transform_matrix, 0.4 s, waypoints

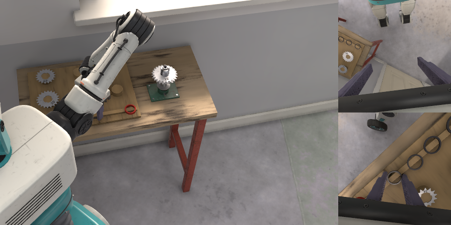R 213 -471 34, 0 0 -100, 100 4 0, 41. L 371 -37 394, 0 0 -100, 0 100 0, 128. Camera -546 210 1403, 32 -51 -80, -79 -61 7
right matrix: -0.043 0.999 -0.002 0.213 0.999 0.043 0.003 -0.471 0.003 -0.002 -1.000 0.034; gripper: 0.041
left matrix: -1.000 -0.001 0.001 0.371 -0.001 1.000 0.000 -0.037 -0.001 0.000 -1.000 0.394; gripper: 0.128

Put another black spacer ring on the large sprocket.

right matrix: -0.050 0.999 0.002 0.206 0.999 0.050 0.002 -0.493 0.002 0.002 -1.000 0.117; gripper: 0.029
